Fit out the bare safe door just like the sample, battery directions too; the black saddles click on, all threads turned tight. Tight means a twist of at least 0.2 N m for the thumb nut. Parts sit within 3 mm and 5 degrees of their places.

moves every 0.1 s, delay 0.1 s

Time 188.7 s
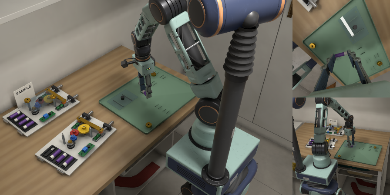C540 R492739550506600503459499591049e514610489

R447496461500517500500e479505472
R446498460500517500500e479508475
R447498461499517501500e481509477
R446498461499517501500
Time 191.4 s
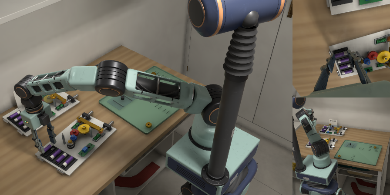C540 R400751480505600496556500583049e473651455

R502504499499499500500
R501504499
R501505500
R500505500
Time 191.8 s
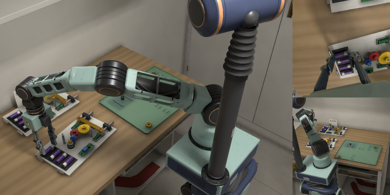C540 R400753480506600495555501583049e473651455

R500505499
R500505500
R500507500
R500509500
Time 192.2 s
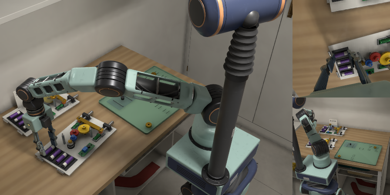C540 R400755480505600495555501583049e473652456

R500509500
R500511500
R500512500
R500513500
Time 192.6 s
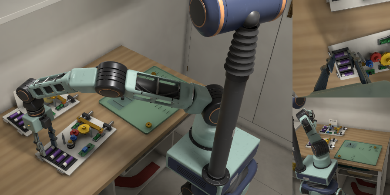C540 R400755480505600495555501583049e473653456

hold
hold
R499502500
hold
hold
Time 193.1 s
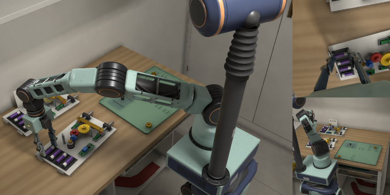C540 R400755480506600495555501583049e473653456

hold
R500500500
hold
hold
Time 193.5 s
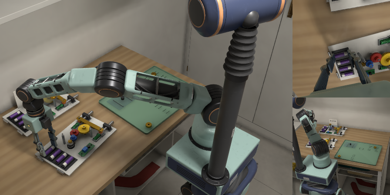C540 R400755480506600495555501583049e473652456

hold
R500500500500500500510
R500500500500500500507
hold
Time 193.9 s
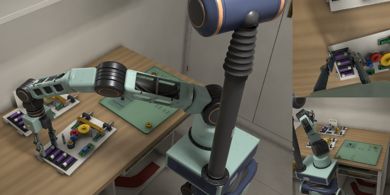C540 R400755480506600495555501583058e473652456

hold
hold
R500496500
R502489501501500501500
R506473506
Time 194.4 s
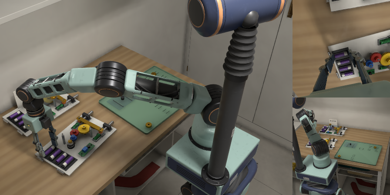C540 R400754480505600495555501583056e474651455

R512462514
R524467530500500501500
R535479543
R540491548e515475514
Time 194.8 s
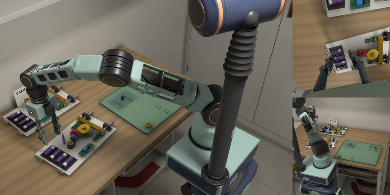C540 R408741490503600496555502583056e481636459

R542500549501499500500e512482515
R543504550e512484518
R543504551501500500500e510487522
R542505550e509489523
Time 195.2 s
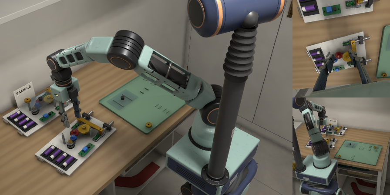C540 R426740512502600497555502584056e486629467

R542505549e509492525
R542505550501500500500e509494526
R541504549e509496527
R542504549e508497528
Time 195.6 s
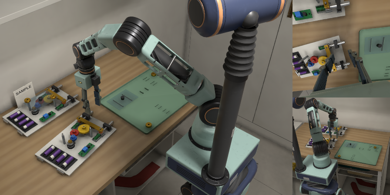C540 R445742534501600497555501584056e491626479

R542506549501500501500e508500530
R542508549e508503532
R539509546e507506531
R527511533
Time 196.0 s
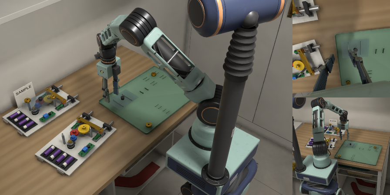C540 R463745556500600498555502584056e494627493

R517512520501500500500
R507507508
hold
hold
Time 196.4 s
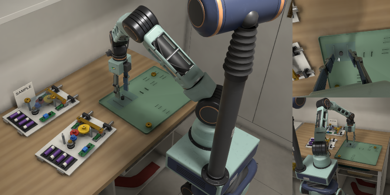C540 R469749564500600498555501584056e495628497

hold
hold
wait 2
R500500500500500500471
hold
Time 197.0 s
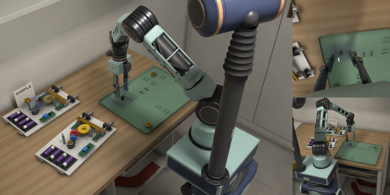C540 R469749564500600499555501584056e495628497

hold
hold
hold
hold
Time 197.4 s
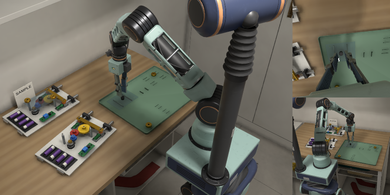C540 R469749564500600499555501584027e495628497

R500502500
R501507498
R502511497501500501500
R501512498
